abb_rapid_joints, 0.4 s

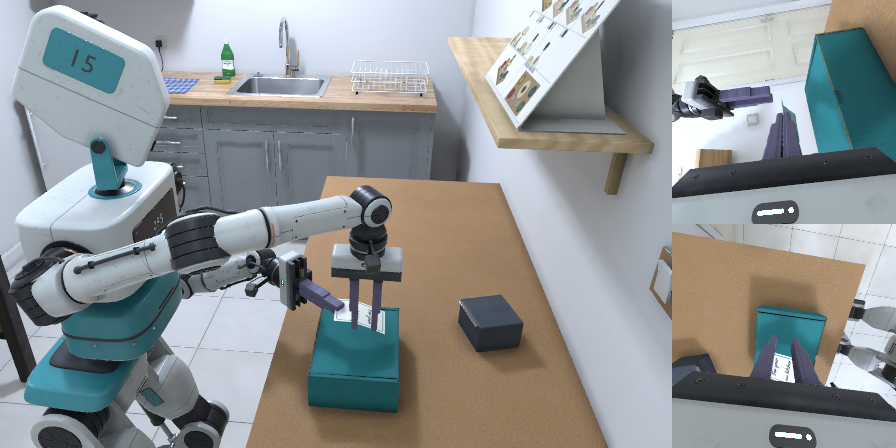R joints 115 6 -121 50 -52 87 -54, 585 -86 998, -1 3 -100, -100 0 1, 27. L joints 1 6 -20 123 -149 36 69, 521 5 962, 79 -61 -3, -2 2 -100, 0. Torso joints 312. Base. Camera 619 -949 1673, -9 88 -47, 99 11 0
T_ROB_R: MoveAbsJ [115.3,6.0,-120.6,49.8,-51.6,86.6,-54.1], vmax, fine, tool0;
T_ROB_R: g_MoveTo 27.2;
T_ROB_L: MoveAbsJ [0.5,5.6,-19.7,123.5,-148.8,36.0,69.1], vmax, fine, tool0;
T_ROB_L: g_MoveTo 0.2;
Set_torso [311.8];
Set_base [0.0,0.0,0.0];

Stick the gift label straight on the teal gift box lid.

T_ROB_R: MoveAbsJ [115.2,4.6,-121.0,48.9,-52.4,87.0,-54.2], vmax, fine, tool0;
T_ROB_L: MoveAbsJ [-1.1,5.6,-20.2,124.4,-148.9,35.6,68.6], vmax, fine, tool0;
T_ROB_L: g_MoveTo 0.0;
Set_base [0.1,0.0,0.0];
